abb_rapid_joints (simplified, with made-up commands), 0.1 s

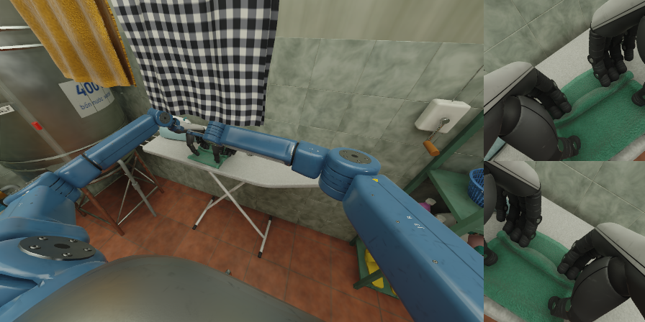R joints 80 -14 -91 70 -139 75 -90, 723 396 907, 4 18 -98, 100 6 5, 44, tips 21 34 177, 30 100 178, 6 100 178, -18 101 173, -39 103 155. L joints 27 66 -18 96 78 -62 3, 734 520 907, -1 -19 -98, -98 22 -4, 45, tips 21 -34 176, 30 -100 178, 6 -100 178, -18 -101 172, -39 -103 155. Torso joints 338. Camera 136 37 1460, 70 28 -66, 37 -93 0
T_ROB_R: MoveAbsJ [80.1,-13.9,-90.5,70.4,-139.2,74.8,-89.9], v10, fine, tool0;
T_ROB_R: g_MoveTo 44.4;
T_ROB_R: Set_thumb [21.1,34.3,176.7];
T_ROB_R: Set_index [29.8,100.1,178.0];
T_ROB_R: Set_middle [5.8,100.0,177.7];
T_ROB_R: Set_ring [-17.9,100.7,172.9];
T_ROB_R: Set_little [-39.2,103.2,155.0];
T_ROB_L: MoveAbsJ [26.6,65.5,-18.5,96.0,77.7,-62.2,2.7], v10, fine, tool0;
T_ROB_L: g_MoveTo 44.8;
T_ROB_L: Set_thumb [21.2,-33.7,176.2];
T_ROB_L: Set_index [29.9,-99.9,178.3];
T_ROB_L: Set_middle [5.6,-99.7,177.8];
T_ROB_L: Set_ring [-17.8,-100.6,172.4];
T_ROB_L: Set_little [-38.9,-103.2,155.0];
Set_torso [338.5];

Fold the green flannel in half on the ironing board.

T_ROB_R: MoveAbsJ [80.1,-14.0,-90.5,69.9,-139.1,74.5,-90.2], v20, fine, tool0;
T_ROB_R: g_MoveTo 46.0;
T_ROB_R: Set_thumb [21.1,32.2,177.2];
T_ROB_R: Set_index [29.8,99.3,177.9];
T_ROB_R: Set_middle [5.8,99.9,178.6];
T_ROB_R: Set_ring [-17.9,100.1,172.8];
T_ROB_R: Set_little [-39.2,103.4,155.0];
T_ROB_L: MoveAbsJ [27.0,65.1,-18.7,95.5,77.6,-62.3,2.5], v20, fine, tool0;
T_ROB_L: g_MoveTo 45.8;
T_ROB_L: Set_thumb [22.2,-31.7,177.2];
T_ROB_L: Set_index [29.9,-99.1,178.2];
T_ROB_L: Set_middle [5.6,-98.8,177.7];
T_ROB_L: Set_little [-38.9,-102.8,155.0];
